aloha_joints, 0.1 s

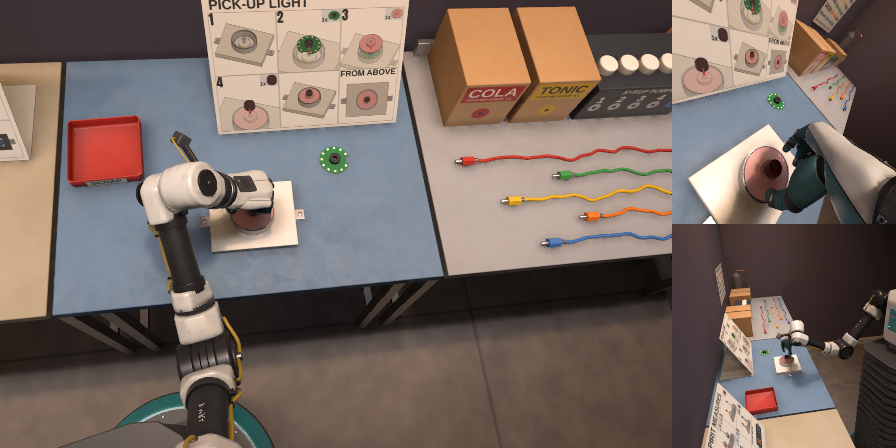R joints 33 5 89 -34 -109 65, 503 -367 93, 0 0 -100, 15 -99 0, 39, tips 15 9 124, 15 82 125, 6 44 75, -10 41 66, -21 39 59. Torso joints 365. Base. Camera 82 -281 1075, 31 -22 -92, -32 -94 12
[0.571, 0.093, 1.553, -0.586, -1.896, 1.129, 0.40, 0.015, 0.009, 0.124, 0.015, 0.082, 0.125, 0.006, 0.044, 0.075, -0.010, 0.041, 0.066, -0.021, 0.039, 0.059, 0.365, 0.000, 0.000, 0.000]

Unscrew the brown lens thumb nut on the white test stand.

[0.560, 0.088, 1.520, -0.594, -1.885, 1.187, 0.32, 0.015, 0.013, 0.124, 0.015, 0.078, 0.125, 0.006, 0.043, 0.075, -0.010, 0.041, 0.066, -0.021, 0.039, 0.059, 0.365, 0.000, 0.000, 0.000]
